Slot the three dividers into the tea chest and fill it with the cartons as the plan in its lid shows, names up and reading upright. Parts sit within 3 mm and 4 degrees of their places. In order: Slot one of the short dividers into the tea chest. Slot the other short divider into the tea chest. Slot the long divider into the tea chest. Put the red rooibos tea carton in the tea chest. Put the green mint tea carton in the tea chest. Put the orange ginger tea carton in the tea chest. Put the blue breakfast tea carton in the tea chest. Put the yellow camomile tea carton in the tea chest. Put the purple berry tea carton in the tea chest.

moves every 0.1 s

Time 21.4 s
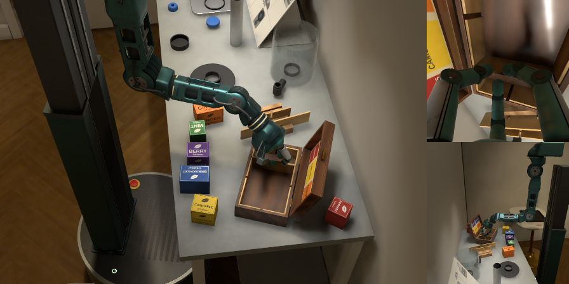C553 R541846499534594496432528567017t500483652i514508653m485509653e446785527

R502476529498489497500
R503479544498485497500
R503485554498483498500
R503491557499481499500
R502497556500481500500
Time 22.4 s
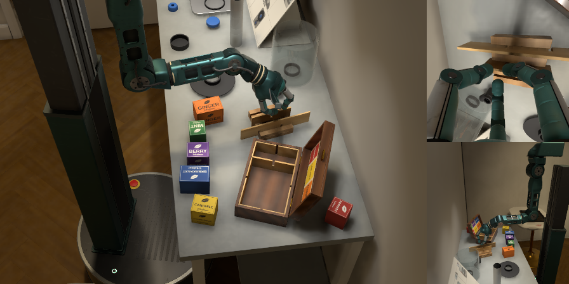C553 R543840544534594510408531523017t500483652i514508653m485509653e443785527

R500504507
R500501502501499500500
hold
hold
R500507500
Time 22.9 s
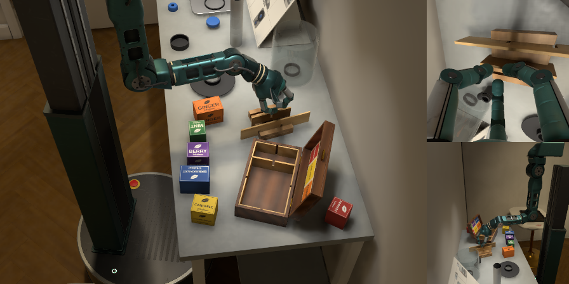C553 R543841546533594511407530521017t500483652i514508653m485509653e444785527

R500515500
R500517500
R500516500t500502500i498499500m502499500
R500513500t500503499i495497498m505497498
R500509500t500502500i499499500m502499500
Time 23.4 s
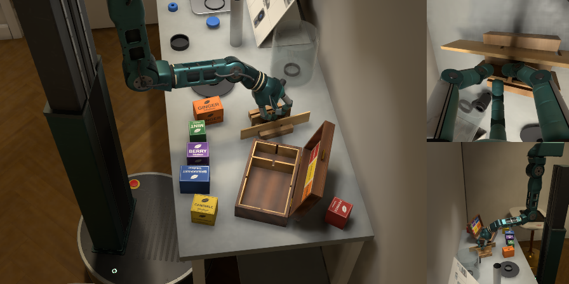C553 R543849546532594511407530521014t500485652i513507653m487508652e445785528

R500505500
hold
hold
Rt500502500i497498500m503498500
Rt500504500i495497500m505497500
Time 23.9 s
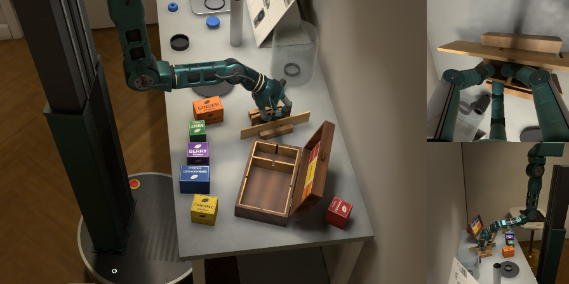C553 R543850546533594511407530521012t500486652i512507653m487507653e446785528

Rt500504500
Rt500505500i499500499m501500499
Rt500505500i500500499
Rt500506500
Rt500502498i496498498m506496497
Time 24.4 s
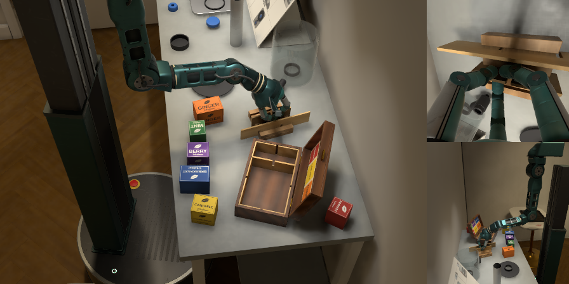C553 R543850546533594511407530521007t500491653i510506652m487507653e446785528

Rt500506495i489494494m514492493
Rt500510493i484491490m520489488
Rt500513493i484491490m521488487
Rt500512494
Ri486492491m519489488
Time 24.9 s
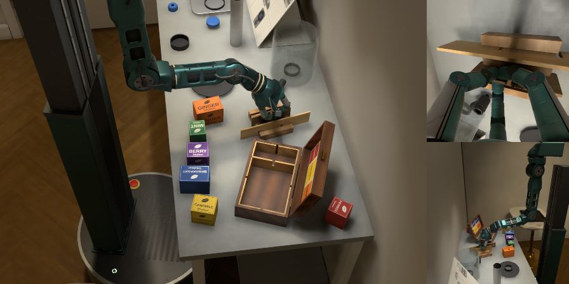C553 R543850546533594511407530521001t500493651i506504651m489506653e446785528

hold
hold
R500493500
R499485499
R497477498502501498500
R495470495503503497500
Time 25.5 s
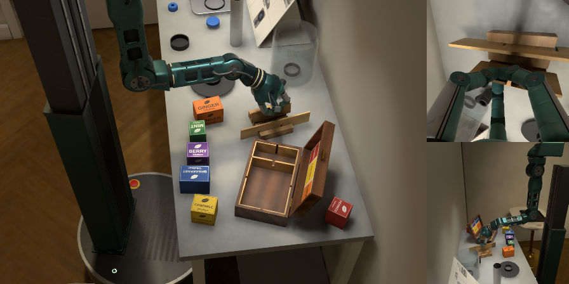C553 R542843545535593513408531523001t500493651i506504651m489506653e443785527

R492462484504506497500i486493491
R491460472504510497500i485493491
R492470458502512498500t499511494i485493491
R495483448500513500500t499511494i485494491
R498494442498514502500t499511494i485494491
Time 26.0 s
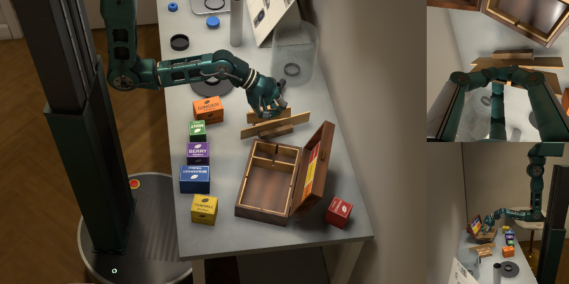C553 R538827524540591509415533542001t500493651i506504651m489506653e435784527

R499501441496514502500t499511494i485494491m519488488
R500505441496513501500t499511494i485494491
R500507441496513501500t499511494i485494491
R500510443497513501500t499511494i485494491m519488488
R499513447498512501500t499511494i485494491m519488488
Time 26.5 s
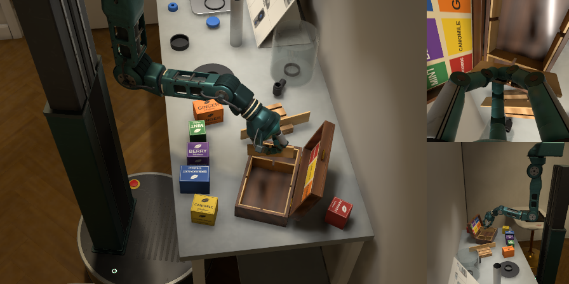C553 R538831493538592495427533560001t500493651i506504651m489506653e440785529

R498515457500510502500t499511494i485494491m519488488
R498516469501508503500t499511494i485495491m519488488
R499514479502506503500t499510494i485495491m519488488
R499510487502504503500t499510494i485495491m519488488
R499505494t499510494i485495491m519488488
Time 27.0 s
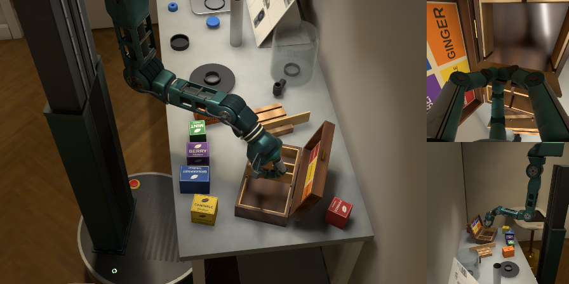C553 R537838480533594494433527569001t500493651i506504651m489506653e448785526

R500501498t499510494i485495491m519488488
Rt499510494i485495491m519488487
Rt499510494i485495491m519488487
R500501500t499510494i485495491m519488487
R500502500501500500500t499510494i485495491m519488487
R500504500503499500500t499510494i485496491m519488487
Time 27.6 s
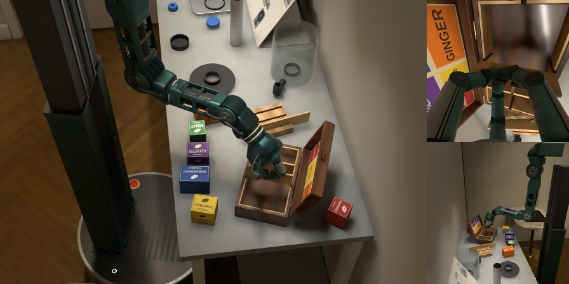C553 R537838479533594495433527569001t500493651i506504651m489506653e448785526

R500504500t499510494i485496491m519488487
R500504499t499510494i485496491m519488487
R500504500t498510494i485496491m519487487
R500505500t500511494i485492490m519489488
R500505501
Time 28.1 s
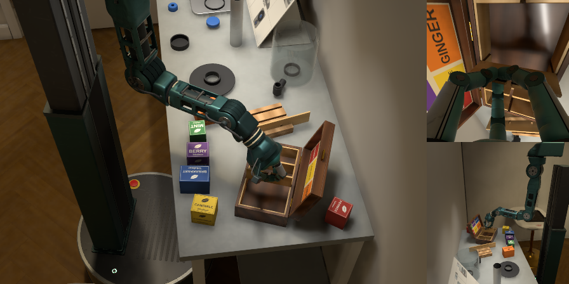C553 R537841479533595497432526569001t500493651i506504651m489506653e449785526

R500503501
R500502500
R499502499
R500501499
R500501500
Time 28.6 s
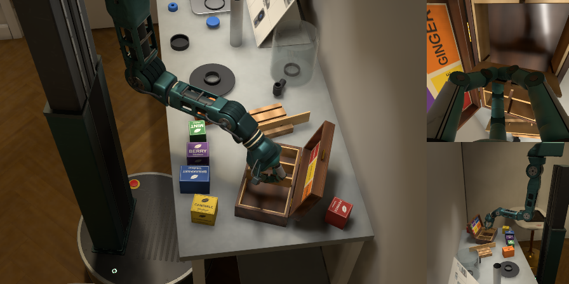C553 R537842479533594497432526569001t500493651i506503651m489506653e449785526

hold
hold
R500505500
R500511500
R500512500
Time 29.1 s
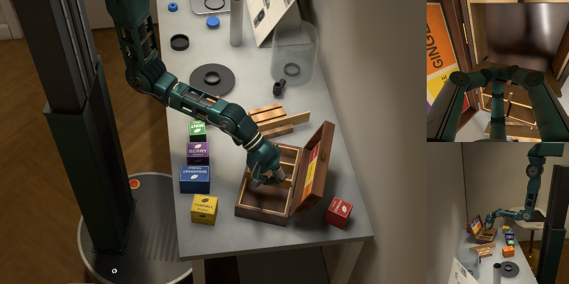C553 R537845479532595497432526569001t500493651i506503651m489506653e449785525

R500512500
R500513500
R500512500
R500510500
R500507500
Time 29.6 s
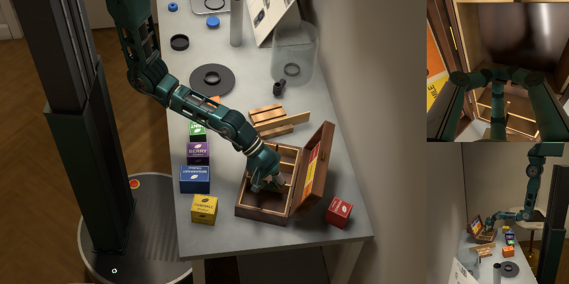C553 R537852479533595497432526569001t500493651i506503651m489506653e450785525

hold
R500501500
R500500500
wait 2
Rt500506496i491495494m514492492
Rt500497500i501500499m504498497
Rt500491501i508504501m497502499
Rt500490502i509505502m496502500
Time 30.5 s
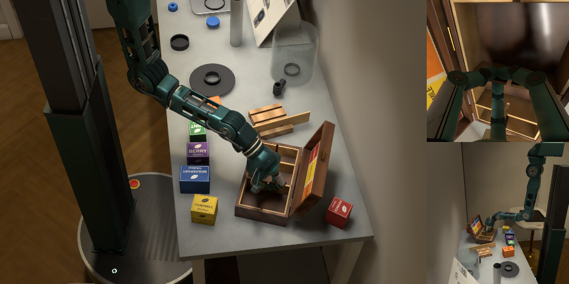C553 R537852479533594497432526569006t500490651i508505651m488507652e450785525

Rt500491501i509505502
Rt500497500i505503501
Ri501501500
Rt500501500
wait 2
R500493501
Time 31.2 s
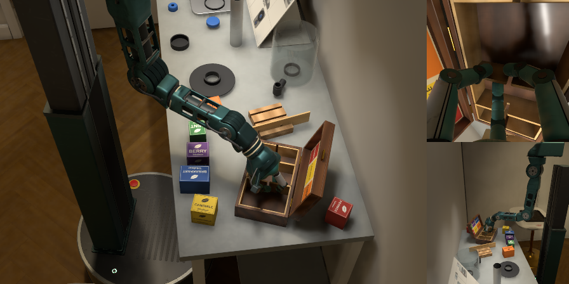C553 R537852479533594497432526569019t500483652i515509652m485509653e450785525

R501484502499499499500
R502477507497497498500
R504474515495495496500
R509476531495491495500
R515481546496487495500
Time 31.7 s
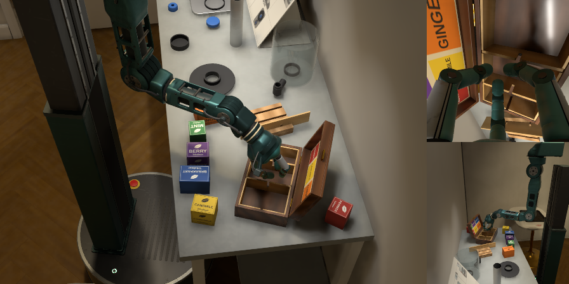C553 R539840487538592494429534561018t500483652i515509652m485509653e445785528

R518489554498485496500
R519495557500484497500
R519498558502484498500
R519499558502485499500
R519500557502486501500
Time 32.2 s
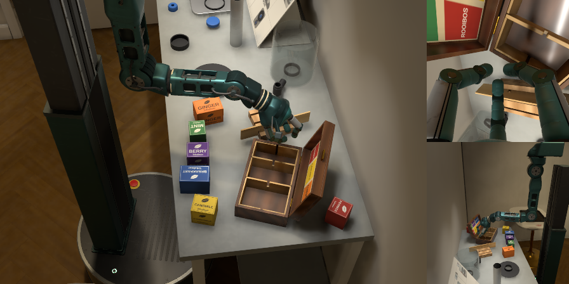C553 R549837517543590504416538539018t500483652i515509652m485509653e444785528

R519502553502487504500
R517506544501490505500
R514509534500492505500
R509509523499494504500
R505507514499496503500
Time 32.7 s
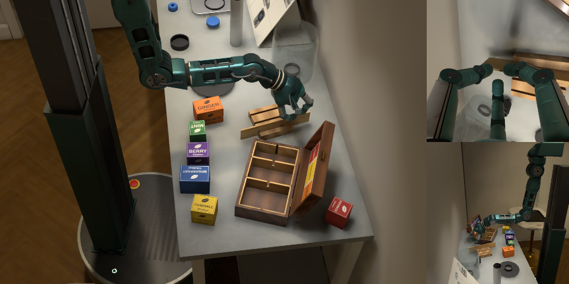C553 R557840539534593510408531523018t500483652i515509652m485509653e456784529

R502503507500498502500
hold
hold
R501500500
hold
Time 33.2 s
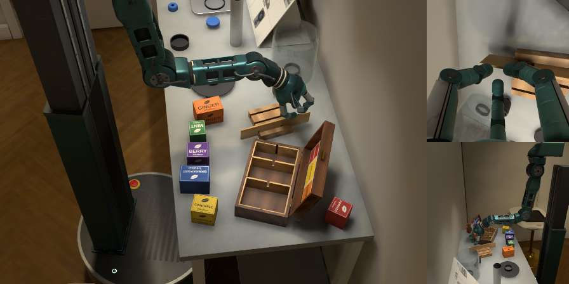C553 R558841541532594511407529521018t500483652i515509652m485509653e458784529

R500501500
R500507500
R500514500
R500517500
R500516500t500502500i498499500m502499500
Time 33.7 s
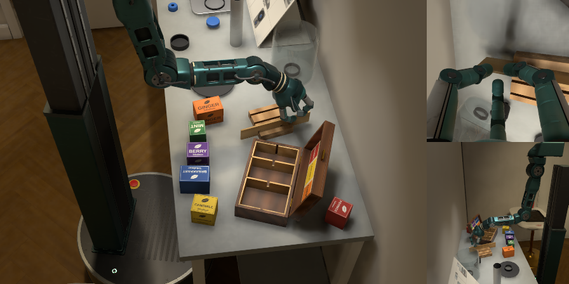C553 R558846541532594511407529521018t500483652i515509652m485509653e459784529

R500513500t500502499i497498499m504498498
R500509500t500507497i492495496m509495495
R499505500t500501500i499500500m501499500
Rt500504499i495497498m505497498
Rt500508496i490494494m511494494
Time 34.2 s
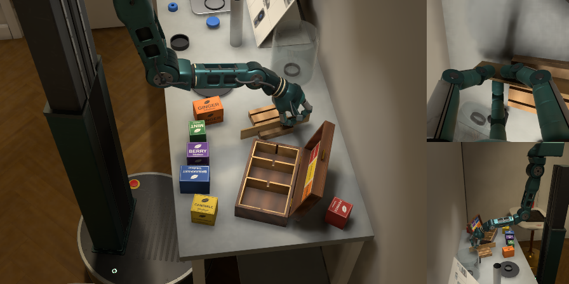C553 R558850541532594511407530521010t500486651i511507651m488507651e460784530

Rt500511494i486492491m516491490
hold
Rt500508497
Rt500507497
Ri490494494
Rm516491491
hold
R500499500
